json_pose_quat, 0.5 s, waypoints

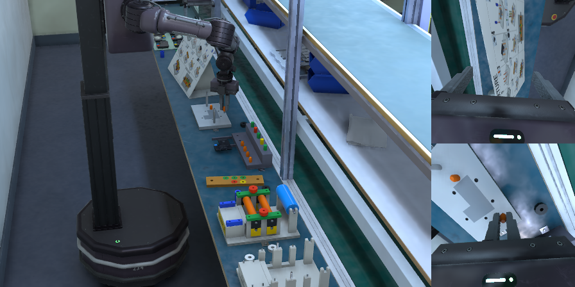R 417 -93 72, 0 0 -100, 86 -50 0, 11. L 391 348 316, 0 0 -100, -100 9 0, 110. Base. Camera -97 -2500 1238, 17 86 -48, 98 -19 0
{"right": {"position": [0.417, -0.093, 0.072], "rotation": [0.001, 0.867, 0.499, -0.002], "gripper": 0.011}, "left": {"position": [0.391, 0.348, 0.316], "rotation": [0.000, 0.676, -0.737, -0.001], "gripper": 0.110}, "base": [0.000, 0.000, 0.000]}

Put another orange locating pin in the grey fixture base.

{"right": {"position": [0.409, -0.012, 0.057], "rotation": [0.000, 0.867, 0.499, -0.001], "gripper": 0.000}, "left": {"position": [0.391, 0.349, 0.316]}}
